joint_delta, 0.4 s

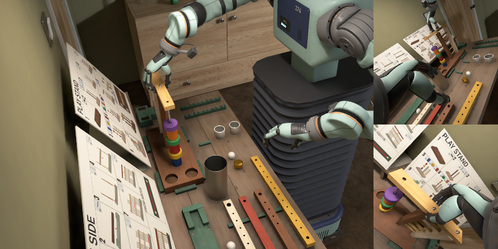R joints 78 17 -49 82 76 -118 103, 551 40 284, -1 0 -100, 100 1 -1, 25, tips 13 19 104, 19 57 105, 3 57 105. L joints -23 43 31 135 110 -82 9, 292 331 202, 10 -34 -93, -87 43 -25, 57, tips 12 -4 104, 18 -74 105, 3 -74 106. Torso joints 307. Base. Camera 691 941 882, -18 -75 -64, -95 30 -9

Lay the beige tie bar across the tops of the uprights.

R495498493499490502505485t501512497i499493498m500496499 L500500500500500500500501t500500500i500500500m500500500 B500500500
